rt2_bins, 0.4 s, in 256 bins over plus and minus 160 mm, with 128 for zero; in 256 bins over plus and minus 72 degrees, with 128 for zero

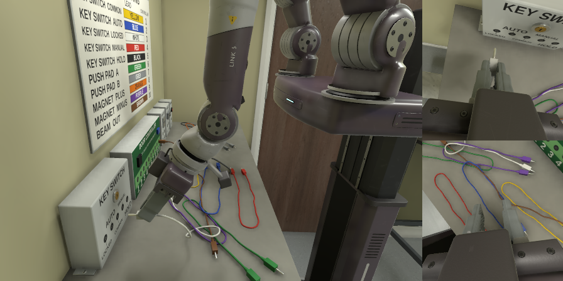R 330 -51 190, 27 50 -82, 87 -50 -2, 31. L 465 288 123, 56 1 -83, 2 -100 0, 11. Base. Camera 358 672 419, -2 -93 -36, -100 1 4

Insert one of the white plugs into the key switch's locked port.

0 128 129 128 128 128 128 171 135 127 126 128 128 128 255 128 128 128
